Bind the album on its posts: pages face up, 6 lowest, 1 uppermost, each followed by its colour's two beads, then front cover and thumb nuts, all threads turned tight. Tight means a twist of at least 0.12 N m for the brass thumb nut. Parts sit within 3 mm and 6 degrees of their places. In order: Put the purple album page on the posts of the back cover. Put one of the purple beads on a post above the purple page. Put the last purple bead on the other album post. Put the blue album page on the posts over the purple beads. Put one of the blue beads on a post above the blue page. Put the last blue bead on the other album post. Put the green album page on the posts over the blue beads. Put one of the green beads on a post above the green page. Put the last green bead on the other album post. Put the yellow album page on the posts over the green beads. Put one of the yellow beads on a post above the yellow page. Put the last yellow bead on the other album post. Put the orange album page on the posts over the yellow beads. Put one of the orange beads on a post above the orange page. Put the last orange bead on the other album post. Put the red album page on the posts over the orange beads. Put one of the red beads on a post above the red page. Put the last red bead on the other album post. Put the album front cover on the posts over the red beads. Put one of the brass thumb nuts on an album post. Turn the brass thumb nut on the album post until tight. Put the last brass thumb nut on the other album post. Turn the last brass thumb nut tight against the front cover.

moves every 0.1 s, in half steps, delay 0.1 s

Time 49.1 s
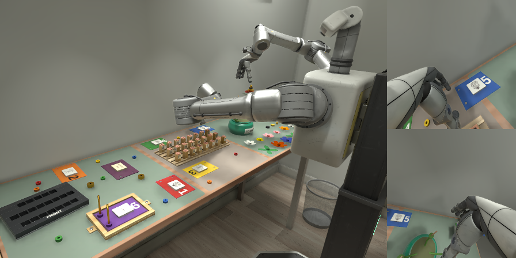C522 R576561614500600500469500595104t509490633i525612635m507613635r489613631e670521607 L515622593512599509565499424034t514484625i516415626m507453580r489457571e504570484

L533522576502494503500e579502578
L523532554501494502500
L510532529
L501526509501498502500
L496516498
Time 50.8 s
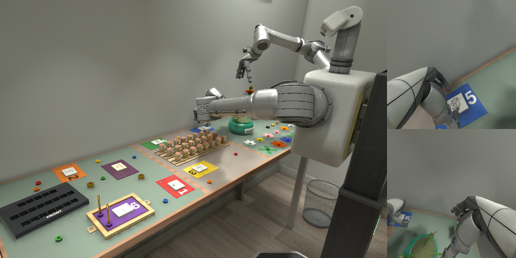C522 R576561614500600500469500595104t509490633i525612635m507613635r489613631e669521607 L523632614510599509569500428034t514484625i516415626m507453580r489457571e524574502

hold
hold
L502502496
L502508496
L502514496
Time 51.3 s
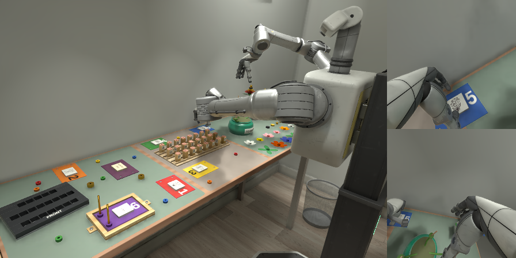C522 R576561614500600500469500595104t509490633i525612635m507613635r489613631e669521607 L523632614510599509569500428034t514484625i516415626m507453580r489457571e524574502

L502516496502498499500
L501516497
L500512496
L500508496
L501504497
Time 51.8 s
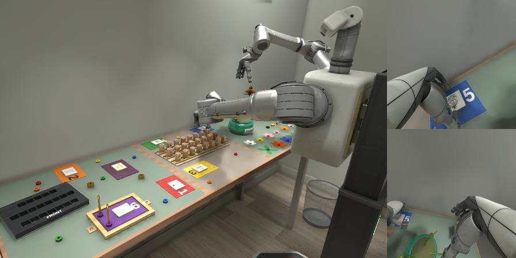C522 R576561614500600500469500595104t509490633i525612635m507613635r489613631e669521607 L524637614510599510570500428034t514484625i516415626m507453580r489457571e525577502

hold
hold
Lt500499499i500501499
Lt501495497i500504497
Li500505497
Li500504498
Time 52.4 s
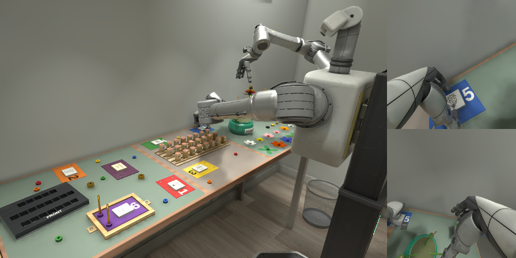C522 R576561614500600500469500595104t509490633i525612635m507613635r489613631e669521607 L524637614510599510570500428029t514481623i516417624m507453580r489457571e525577502

Li500504500
Li501505500
Lt500498500
Li501505500
Lt500496500i500505500
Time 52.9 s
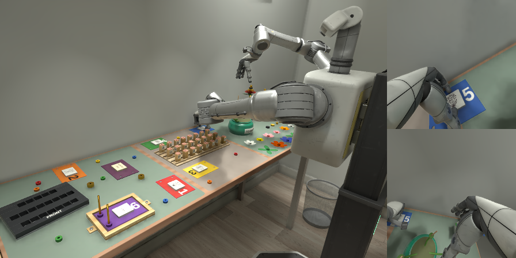C522 R576561614500600500469500595104t509490633i525612635m507613635r489613631e669521607 L524637614510599510570500428023t515478622i517424623m507453580r489457571e525577502

Lt501496500i500505500
Lt500498500i500502499
Lt500494499i501505498m500500497r500500498
Lt501491498i502509496r500500497
L500492496t500491498m500500496r500500497
L500484496t500490498m500500497r500500497
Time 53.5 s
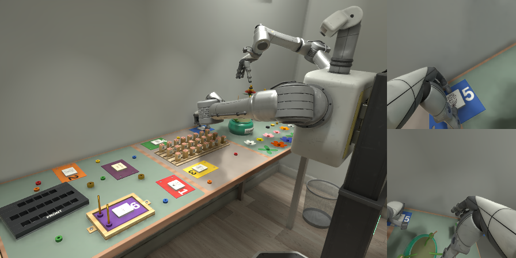C522 R576561614500600500469500595104t509490633i525612635m507613635r489613631e669521607 L524637614510599510570500428022t515478622i518426624m507453578r489457569e525577502

L501480497t501490498m500500497r500500497
L501478497t501490498m500500497r500500497
L499466491e489478502
L497452483t501490498m500500497r500499497
L487448459
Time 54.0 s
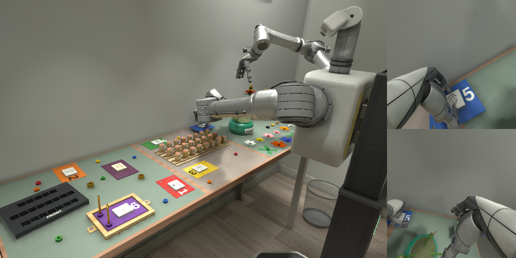C522 R576561614500600500469500595104t509490633i525612635m507613635r489613631e669521607 L524632614510599510570500428022t515478622i518426624m507453573r489457565e523574501

L476452428t501490498m500500497r500499497
L468466407
L465480398t501490498m500499497r500499498e427498416
L464490393e433500412
L464492393e440502408
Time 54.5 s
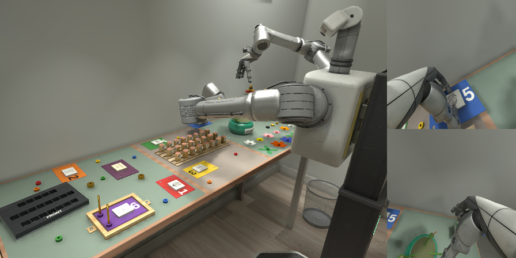C522 R576561614500600500469500595104t509490633i525612635m507613635r489613631e670521607 L518622598510599511570501429022t515478622i518426624m507453570r489455562e505571485

L464494393e447500408
L464494393e453498405
L464494393e459494403
L463494391e464490400
L463494391
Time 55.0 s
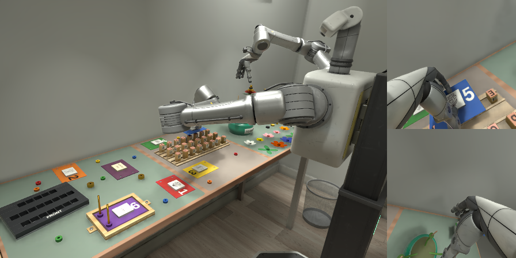C522 R576561614500600500469500595104t509490633i525612635m507613635r489613631e670521607 L508620567510599511570501428023t515478622i518426624m507452568r489454561e491571458

L464494393
L464494393
L464496393e488476393
L464496393e494470392
L464494393e501468388
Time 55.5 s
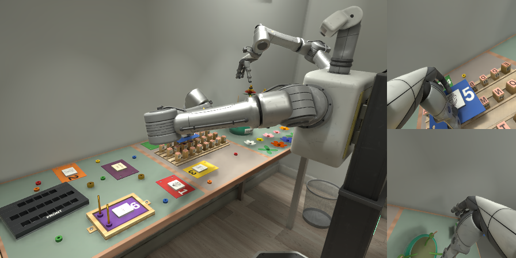C522 R576561614500600500469500595104t509490633i525612635m507613635r489613631e670521607 L498618538510599511570501428023t515478622i518426624m507452568r489454561e485567428

L464492393e508464388
L464494393e515460393
L464494396e521452399
L465494398
L465492395500500500500
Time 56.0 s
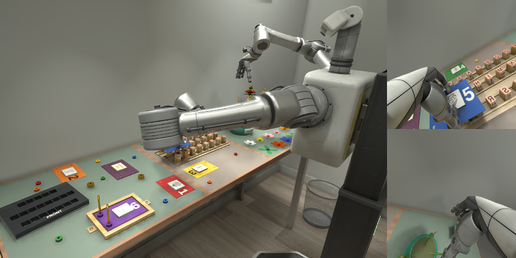C522 R576561614500600500469500595104t509490633i525612635m507613635r489613631e670521607 L488616509510599510570500428023t515478622i518426624m507452568r489454561e488556397

L465492395
L465494395
L465494395
L466492397
L466492397
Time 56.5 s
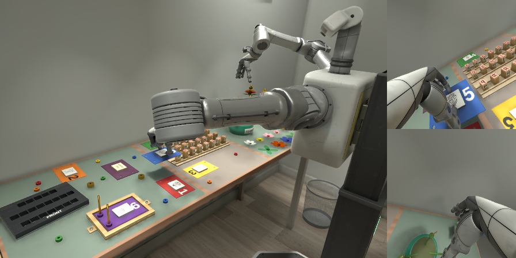C522 R576561614500600500469500595104t509490633i525612635m507613635r489613631e670522607 L478615481510599511570501428023t515478622i518426624m507452568r489454561e501539372

L466492397
L466494397
L466494397
L466492397
L466494397
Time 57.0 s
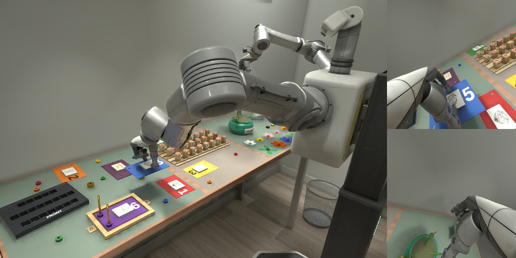C522 R576561614500600500469500595104t509490633i525612635m507613635r489613631e669522607 L468613452510599511570501428023t515478622i518426624m507452568r489454561e516519361

L467494398
L473496411498500501500e521462504
L479498429e513478502
L484498446
L492500463
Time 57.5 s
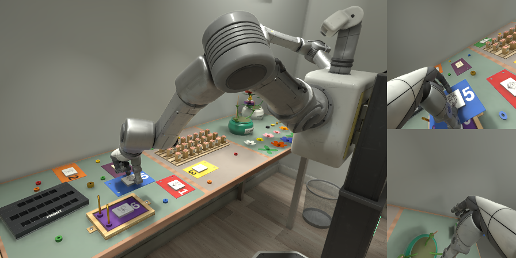C522 R576561614500600500469500595104t509490633i525612635m507613635r489613631e669522607 L459612427509599511570501428023t515478622i518426624m507452568r489454561e524507360

L496500477
L499502487
hold
L502500499
hold
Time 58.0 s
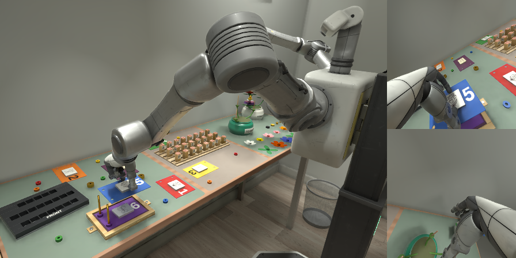C522 R576561614500600500469500595104t509490633i525612635m507613635r489613631e669522607 L457613421510599510570501428023t515478622i518426624m507452568r489454561e525507358

hold
hold
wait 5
L504498500
L505498501
hold
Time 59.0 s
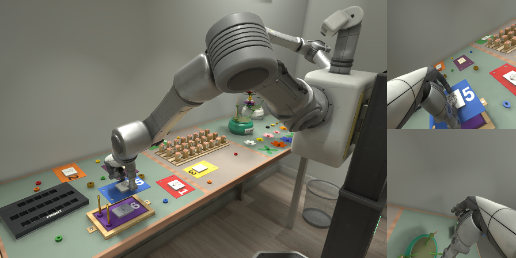C522 R576561614500600500469500595104t509490633i525612635m507613635r489613631e669521607 L458613421510599510570500428023t515478622i518426624m507452568r489454561e525507359

hold
hold
L496498493
L491500489500498500500
L488500488
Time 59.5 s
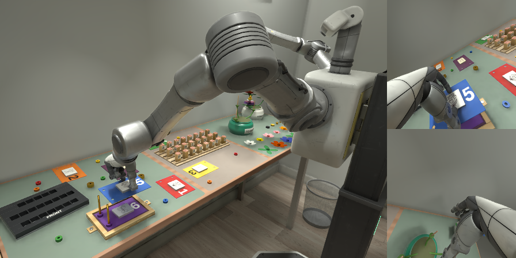C522 R576561614500600500469500595104t509490633i525612635m507613635r489613631e669521607 L457613421510599510570500428023t515478622i518426624m507452568r489454561e525508359

L488500488500498500500
L492500491
L498502492
L500502496
L502502499
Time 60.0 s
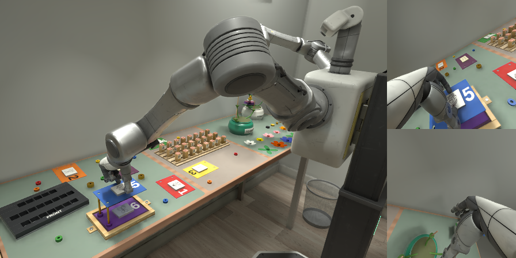C522 R576561614500600500469500595104t509490633i525612635m507613635r489613631e669522607 L455614418510599510571500429023t515478622i518426624m507452568r489454561e524509358

L502502499
L502502499
L502502499
L503504501
L502504499t503489498m500499500r500499500
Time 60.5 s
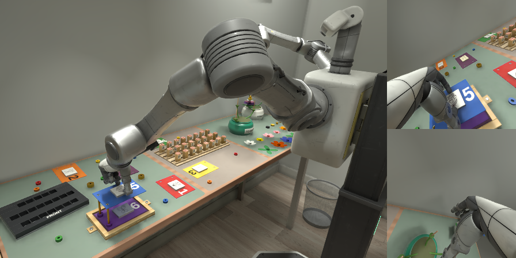C522 R576561614500600500469500595104t509490633i525612635m507613635r489613631e669521607 L454616418510599510571500429023t515478622i518426624m507452568r489454561e523510358

L502502499
hold
hold
L503498498
hold
hold
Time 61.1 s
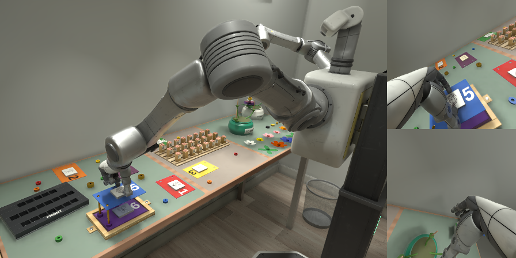C522 R576561614500600500469500595104t509490633i525612635m507613635r489613631e669521607 L454617418510599510571500429023t515477622i518425624m507451568r489454561e523510358

L502504499
L502512499
L503520501
L503524501
L502530499t503490498
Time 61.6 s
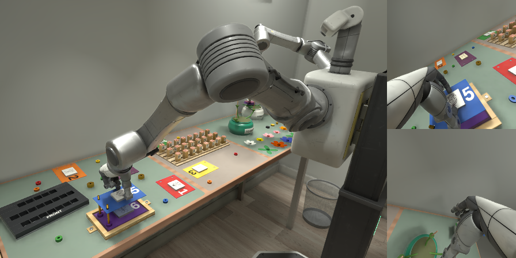C522 R576561614500600500469500595104t509490633i525612635m507613635r489613631e669521607 L454620418510599510571500429023t515477622i518425624m507451568r489454561e522512359

L502532499
L503530498
L502528499
L499522498
L502518499t503490498
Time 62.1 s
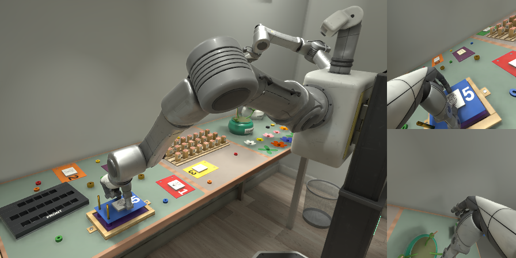C522 R576561614500600500469500595104t509490633i525612635m507613635r489613631e669521607 L454629418510599510571500429023t515477622i518425624m507451568r489454561e518517360

L502510499t503490498
L502504499t503490498
Lt503490498
Lt503490498i500509498
Lt503490498
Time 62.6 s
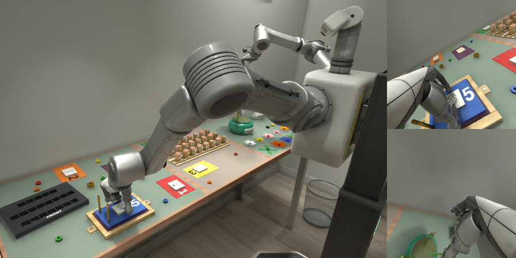C522 R576561614500600500469500595104t509490633i525612635m507613635r489613631e669521607 L454632418510599510571500429023t515477622i518425624m507451568r489454561e517519360

L503498501t503490498i501509497
Lt503491498
Lt503491498i501510496
Lt502493498i501508497
Lt501498499i500503499
L502500499t500501500i500499500
hold
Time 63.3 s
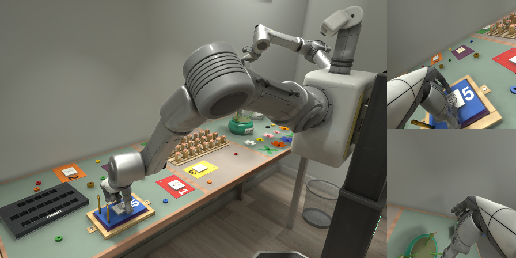C522 R576561614500600500469500595104t509490633i525612635m507613635r489613631e669521607 L454632418510599510571500429023t515477622i517425624m507451568r489454561e517519360

Lt500501500i500498500
Lt500502500i500498500
L502494499t499504500i499496500m500500501
L502478499498498501500t499504501i499494499m500501505r500502505
L503458501t500502500m500502508r500501506
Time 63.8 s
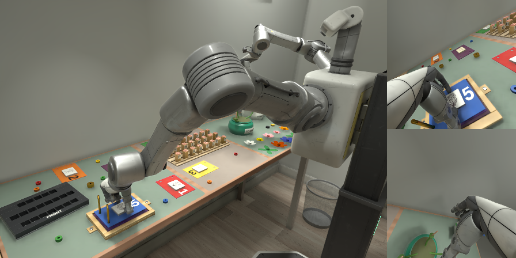C522 R576561614500600500469500595104t509490633i525612635m507613635r489613631e669522607 L454632418510599510571500429027t515479622i517422624m507451568r489454561e517519360

L503432501500500500500m500502508r500501506
L503418510502504499500m500500506r500501506
L499436549502510496500t500499500m500500504
L489466588501514497500i500501500r500501503
L484496605501516497500
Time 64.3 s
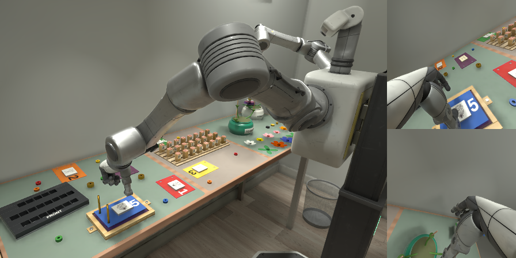C522 R576561614500600500469500595104t509490633i525612635m507613635r489613631e669521607 L454616422510599510569500428030t514481622i516417623m507453579r489456570e521512359

L483512608503516498500
L483516608503516498500
L485516607503516498500
L486516609503514498500m500500501
L486518609502514499500
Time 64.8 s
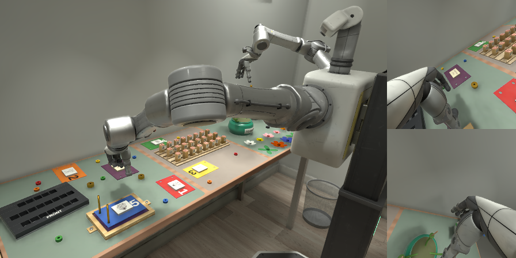C522 R576561614500600500469500595104t509490633i525612635m507613635r489613631e669521607 L449619452515598510557499418029t515481622i516418623m507453580r489456571e507530366

L485518607502516499500
L485518607502516499500
L485516607502514499500
L485516607503514501500
L485516607503516498500
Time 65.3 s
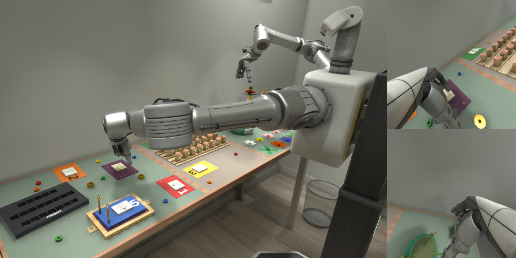C522 R576561614500600500469500595104t509490633i525612635m507613635r489613631e670521607 L444625482519598508545499410029t515480622i516418623m507453580r489456571e493550385

L485518604502516499500
L488518593502514499500
L490518578502510499500
L494514552501506502500
L497512530501504502500
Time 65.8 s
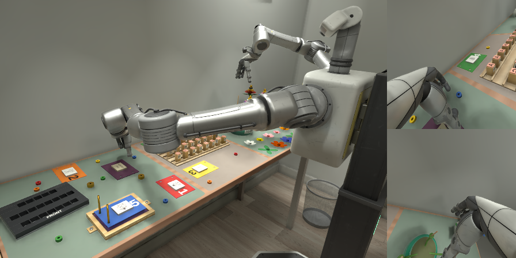C522 R576561614500600500469500595104t509490633i525612635m507613635r489613631e670521607 L440630509523597507532499405029t515480622i516418623m507453580r489456571e486564411

L498506513501502502500
L500504504
hold
L502500499
hold
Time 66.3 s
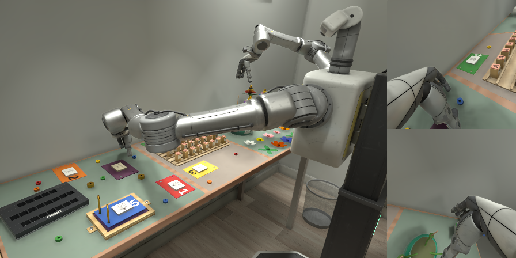C522 R576561614500600500469500595104t509490633i525612635m507613635r489613631e670521607 L439633513523597507530500404029t515480622i516418623m507453580r489456571e485566416

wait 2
L508502498t500498500i500503500
L514508501t501494500i501507500
L515512502t501491500i501510500
L515514502t502491500i501505500
L514514501502500499500t501496500i501505500
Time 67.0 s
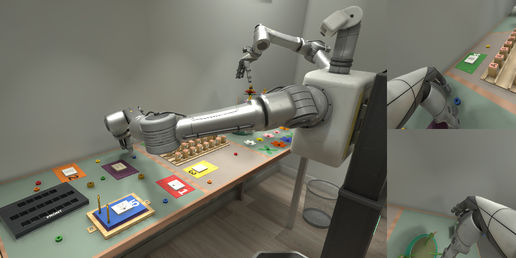C522 R576561614500600500469500595104t509490633i525612635m507613635r489613631e670521607 L441635513523597507530500405020t515475622i517425623m507453580r489456571e485567415

L510514501t500500499i500501500
L507508500t500497499i500504499m500500499
L504504500t500498500i500501500m500499500
Li500502500
Lt500496499i501505499m500500498r500500498
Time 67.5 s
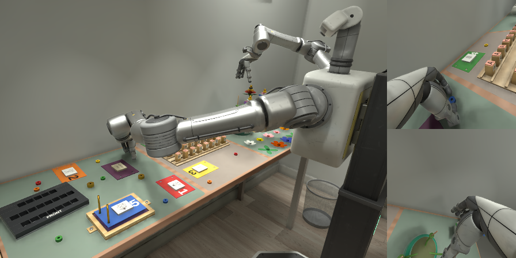C522 R576561614500600500469500595104t509490633i525612635m507613635r489613631e670521607 L443638514523597508530500405012t516469622i518430623m507453580r489456571e486569415

Lt500499500i500501500m499500500r500500501
Lm500500501r500500501
Lt500500501i500500501
Lt500496501i500504501
hold
Lt501495500i501505500
